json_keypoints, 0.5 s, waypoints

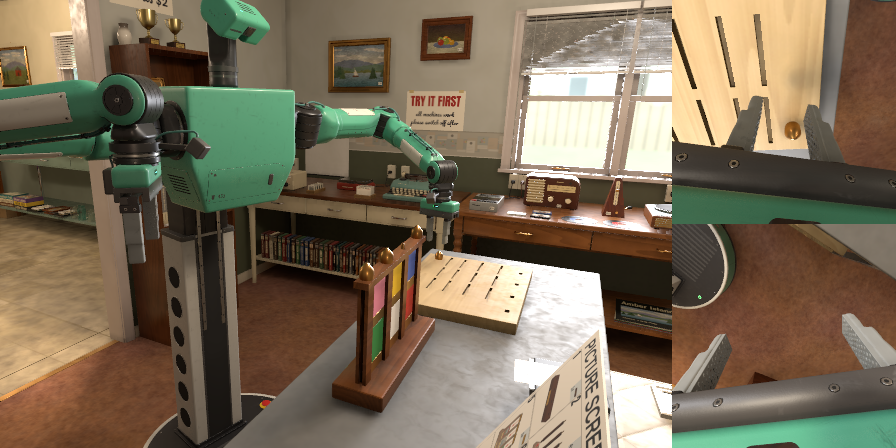R 436 -410 321, 0 0 -100, 82 -58 0, 110. L 391 528 123, 0 -1 -100, -100 -5 0, 42. Base. Camera 1106 -704 527, -66 71 -25, 73 68 1
{"right": {"points": [436.2, -410.0, 440.7, 383.2, -372.5, 320.6, 489.3, -447.6, 320.7]}, "left": {"points": [390.9, 529.3, 243.1, 360.2, 526.7, 123.0, 421.8, 530.0, 123.1]}, "base": [0.0, 0.0, 0.000]}

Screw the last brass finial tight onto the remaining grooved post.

{"left": {"points": [360.5, 604.7, 201.4, 332.2, 592.5, 81.4, 389.1, 615.9, 81.4]}}
